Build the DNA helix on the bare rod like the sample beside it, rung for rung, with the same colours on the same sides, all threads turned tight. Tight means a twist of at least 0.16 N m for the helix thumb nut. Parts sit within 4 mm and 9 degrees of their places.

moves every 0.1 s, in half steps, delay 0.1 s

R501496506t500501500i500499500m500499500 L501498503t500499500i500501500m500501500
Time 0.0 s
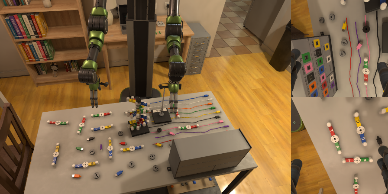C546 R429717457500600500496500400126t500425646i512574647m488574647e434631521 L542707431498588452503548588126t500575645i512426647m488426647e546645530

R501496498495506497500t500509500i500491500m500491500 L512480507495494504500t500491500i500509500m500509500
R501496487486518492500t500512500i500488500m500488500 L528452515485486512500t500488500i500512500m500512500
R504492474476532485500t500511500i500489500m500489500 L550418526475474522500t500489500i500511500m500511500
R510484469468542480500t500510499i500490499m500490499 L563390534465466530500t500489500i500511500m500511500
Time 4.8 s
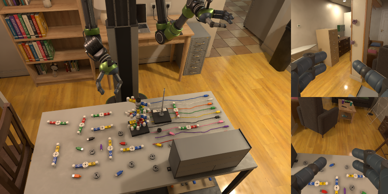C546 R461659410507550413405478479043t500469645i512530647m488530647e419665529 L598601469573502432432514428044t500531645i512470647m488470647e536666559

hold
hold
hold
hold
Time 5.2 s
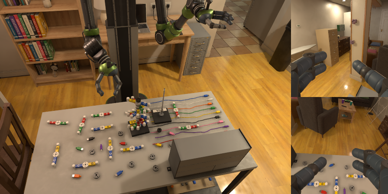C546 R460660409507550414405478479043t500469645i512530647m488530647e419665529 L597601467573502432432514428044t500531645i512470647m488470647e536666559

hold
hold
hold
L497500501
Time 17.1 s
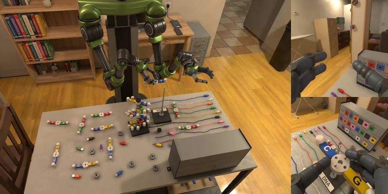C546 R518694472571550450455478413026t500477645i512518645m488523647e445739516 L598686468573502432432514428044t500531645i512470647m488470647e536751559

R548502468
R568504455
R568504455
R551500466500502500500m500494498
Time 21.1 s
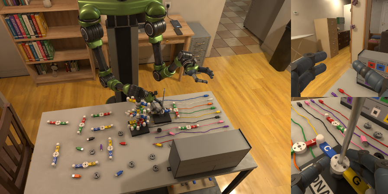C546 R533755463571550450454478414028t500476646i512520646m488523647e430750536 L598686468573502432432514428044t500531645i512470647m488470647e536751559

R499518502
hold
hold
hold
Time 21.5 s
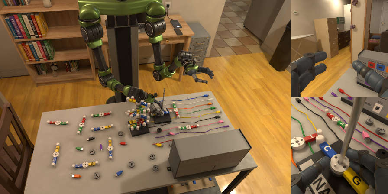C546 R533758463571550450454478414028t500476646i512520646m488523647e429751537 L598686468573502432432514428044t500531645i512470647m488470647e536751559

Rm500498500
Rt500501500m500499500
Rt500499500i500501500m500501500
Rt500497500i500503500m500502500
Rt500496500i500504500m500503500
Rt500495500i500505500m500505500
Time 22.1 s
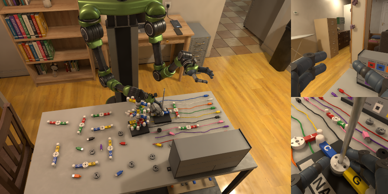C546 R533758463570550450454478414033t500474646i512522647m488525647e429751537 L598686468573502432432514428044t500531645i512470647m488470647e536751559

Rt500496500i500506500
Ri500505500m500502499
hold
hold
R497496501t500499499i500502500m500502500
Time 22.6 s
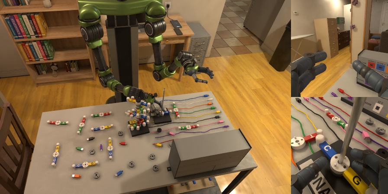C546 R533758463570550450454478414041t500470646i512528647m488528646e429751537 L598686468573502432432514428044t500531645i512470647m488470647e536751559

R495478504
R488458509t500499500
R468444522
R442446537
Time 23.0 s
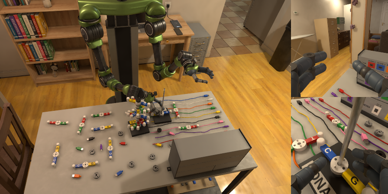C546 R531753464571550450454478414044t500469646i512530647m488530646e429751537 L598686468573502432432514428044t500531645i512470647m488470647e536751559

R414452553500502500500
R392462561500504500500
R374476552500508500500
R363492536500510500500
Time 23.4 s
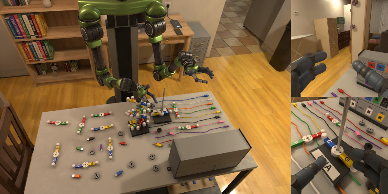C546 R514745473569550448452478415044t500469646i512530647m488530646e419754547 L597686468573502432432514428044t500531645i512470647m488470647e536751559

R355502510500510500500
R353508487500510500500
R358508464500510500500
R366508444500512500500
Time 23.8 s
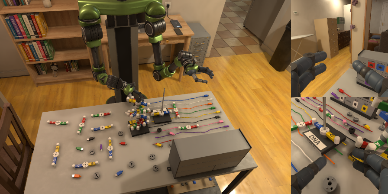C546 R489746473566550445448478418044t500469646i512530647m488530646e411754558 L597686468573502432432514428044t500531645i512470647m488470647e536751559

R377506422500512500500
R388506403500512500500
R406504386500512500500
R426504372500512500500
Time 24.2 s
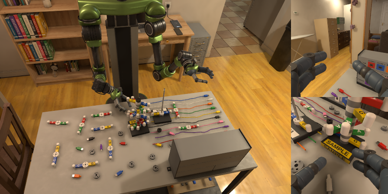C546 R469747457563550441442479421044t500469646i512530647m488530646e412754553 L597686468573502432432514428044t500531645i512470647m488470647e536751559

R450506364499514502500
R469510364499514502500
R488520382499514502500
R501528411500512500500
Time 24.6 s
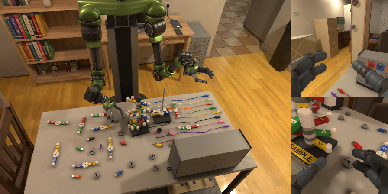C546 R462749434558550436437479426044t500469646i512530647m488530646e413752535 L597686468573502432432514428044t500531645i512470647m488470647e536751559

R505526449
hold
hold
hold
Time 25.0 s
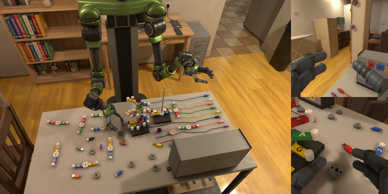C546 R463753427556550434434479428044t500469646i512530647m488530646e414751531 L597686468573502432432514428044t500531645i512470647m488470647e536751559

hold
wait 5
R505526496
R510550492
R510564492
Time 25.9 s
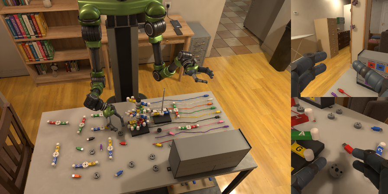C546 R464756426556550434434479428044t500469646i512530647m488530646e414751532 L597686468573502432432514428044t500531645i512470647m488470647e536751559

R505556496
R500544500
R499532502t500505500i500496500m500496500
Ri500495500m500495500
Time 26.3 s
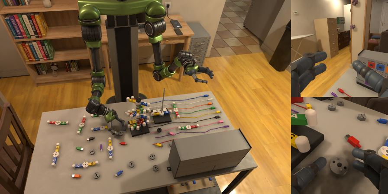C546 R465765426556550434434479428043t500470646i512529647m488530646e414752534 L597686468573502432432514428044t500531645i512470647m488470647e536751559

R499506502t500506500i500495500
Rt500506500i500495500m500495500
Ri500496500m500495500
Rt500508498i500494499m500494499
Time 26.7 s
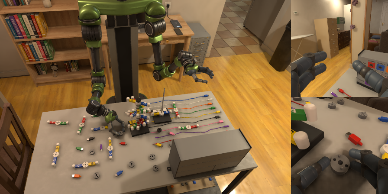C546 R465766426556550434434479428030t500476646i512523647m488524647e414752534 L597686468573502432432514428044t500531645i512470647m488470647e536751559

Rt500516494i500488496m500488496
Rt500519492i500486495m500485495
R499496502t500510496i500494498m500489497
R499486502t500502500i500503501m500491498
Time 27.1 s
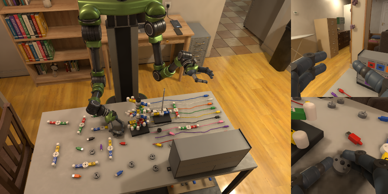C546 R465766426556550434434479428019t500482643i512511643m488526647e414752534 L597686468573502432432514428044t500531645i512470647m488470647e536751559

R499470502498502499500t500499501i500507503m500492498
R497442501498508499500t500499501i500507502m500493498
R492416502498518499500i500504502
R475390506500530500500t500501500m500494499
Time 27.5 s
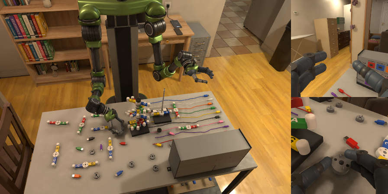C546 R464758425553550432431479431026t500479645i512518645m488525646e414752534 L597686468573502432432514428044t500531645i512470647m488470647e536751559

R461372509500542500500
R450360512500548500500
R450356512500550500500
R452354513500550500500
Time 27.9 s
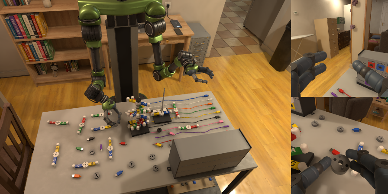C546 R456735427533550420415478451027t500478645i512519646m488524647e414752534 L597685468573502432432514428044t500531645i512470647m488470647e536751559

R459352513500552500500
R473350517498554499500
R490350520497558501500
R519360526499562502500i500501500m500496499
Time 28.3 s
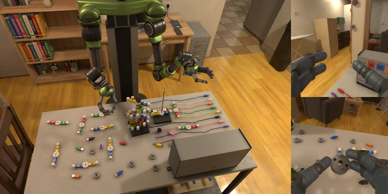C546 R450709429506550414404478480027t500478645i512519646m488524647e419748522 L597686468573502432432514428044t500531645i512470647m488470647e536751559

R547372531500566500500
R580398537501564498500
R606424541498560499500
R627452545500552500500m500495499
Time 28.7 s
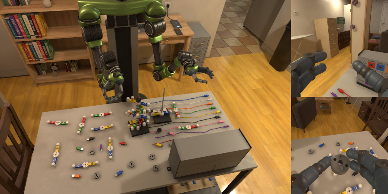C546 R461691434474551418404478517027t500478645i512520646m488524647e441738511 L597686468573502432432514428044t500531645i512470647m488470647e536751559

R639474545499546502500
R644492544499540502500
R639502541497534501500i500499500
R619508535498526499500
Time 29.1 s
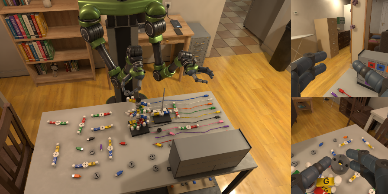C546 R486688442453550427412478541027t500478645i512520646m488524647e462730517 L598686468573502432432514428044t500531645i512470647m488470647e536751559

R591508528498518499500
R553506516
R523502509500504500500
Ri500501500m500496499
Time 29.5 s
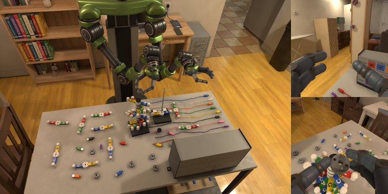C546 R498689445448550431415478549027t500478645i512519646m488524647e469726520 L598686468573502432432514428044t500531645i512470647m488470647e536751559

hold
R497498501t500502500
hold
B499504498
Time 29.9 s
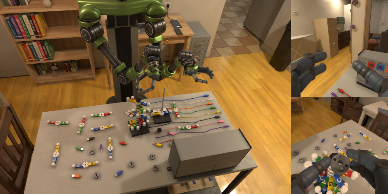C546 R498689445447550431415478549027t500477646i512520646m488524647e469726520 L598686468573502432432514428044t500531645i512470647m488470647e536751559

B496512493
Rm500497499 B493523488
Rt500502499i500501500 B490532483
Rt500501499 B488541479
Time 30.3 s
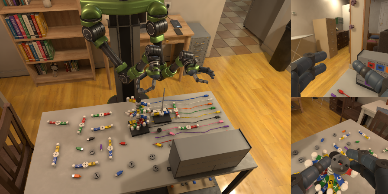C546 R501689448446550433417478551027t500477646i512520646m488524647e474726524 L600685468571502429430514430044t500531645i512470647m488470647e542751561

B486548475
Rt500503499i500499500m500496499 B484554472
Rt500504499 B483559469
Rt500505499i500498499m500495499 B482563466
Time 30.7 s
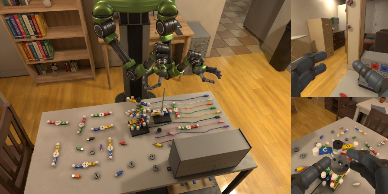C546 R510689456440550437421478557027t500477645i512520646m488524646e489726533 L611686468565502424425514436044t500531645i512470647m488470647e560751565

B481566465
Rt500504499 B480567465
Rt500503499 B481567465
B482566465
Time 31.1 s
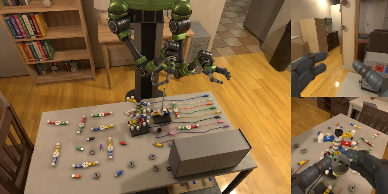C546 R523689465434550444427478565026t500478645i512519645m488524647e510726544 L625686466557502418418514444044t500531645i512470647m488470647e583751568

Rt500502500i500501501 B482563467
B483558469
Rm500495499 B485552472
Rt500503499 B487546476
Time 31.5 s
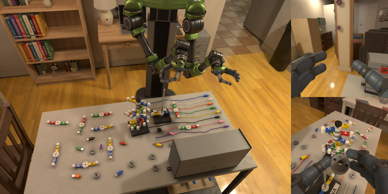C546 R535689471429550450434478571027t500477646i512520646m488524647e528726551 L636686463549502413414514451044t500531645i512470647m488470647e604751568

B488538480
B490530484
B493521489
Rm500496499 B497511494
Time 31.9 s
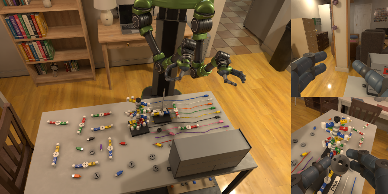C546 R541689474427550453437478575027t500478645i512520646m488524647e539726554 L642686462545502411411514456044t500531645i512470647m488470647e615751568

hold
Rt500502499 L494498501
hold
hold
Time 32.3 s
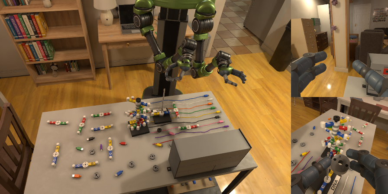C546 R540689474427550454437478575027t500478645i512520646m488524647e539726554 L641686461545502411411514456044t500531645i512470647m488470647e615751568

hold
Rt500503500m500495499
hold
hold
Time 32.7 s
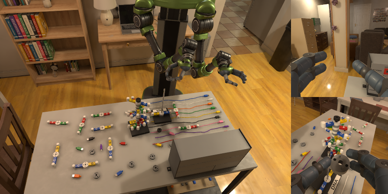C546 R541689474427550454437478575027t500478646i512520646m488524647e539726554 L642686461545502411411514456044t500531645i512470647m488470647e616751568

hold
hold
hold
R506508501
R514518499t500502499m500497499
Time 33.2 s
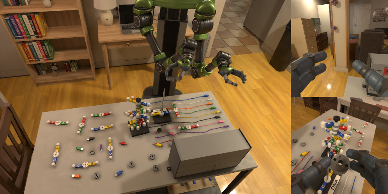C546 R541689474427550454437478575027t500478646i512520646m488524647e539726555 L642686461545502411411514456044t500531645i512470647m488470647e616751568

R523526497i500501500
R523526497t500501500
R515518498t500502500
R506508501t500503499i500499499m500495499
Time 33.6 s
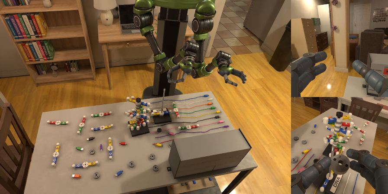C546 R545694473427550454437478575028t500477646i512520646m488524646e540727556 L642686461545502411411514456044t500531645i512470647m488470647e616751568

Rt500504499
Ri500499500
hold
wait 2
R480500483
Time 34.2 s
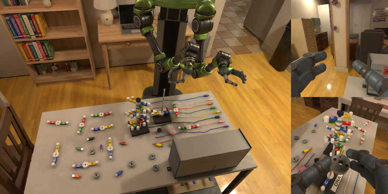C546 R546694473427550454437478575027t500478646i512519646m488524647e540727557 L642686461545502411411514456044t500531645i512470647m488470647e616751568

R462500463500498500500
R445502448
R446502446t500502499m500496499
R457502459498498499500
